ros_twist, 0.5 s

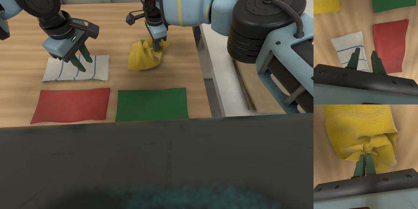R 634 -22 853, 1 -1 -100, 96 29 1, 5. L 490 216 934, 0 0 -100, -91 42 0, 30. Base. Head -3 66. Camera 167 -3 1304, 41 -2 -91, -5 -100 0

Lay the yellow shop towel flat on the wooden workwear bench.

right_twist: {linear: {x: -0.026, y: -0.048, z: 0.071}, angular: {x: -0.01, y: 0.00, z: 0.00}}
right_gripper: {position: 0.006}
left_twist: {linear: {x: 0.000, y: 0.000, z: 0.001}, angular: {x: 0.00, y: 0.00, z: 0.00}}
left_gripper: {position: 0.030}
cmd_vel: {linear: {x: 0.000, y: 0.000}, angular: {z: 0.000}}
head: {pan: 0.00, tilt: 0.00}
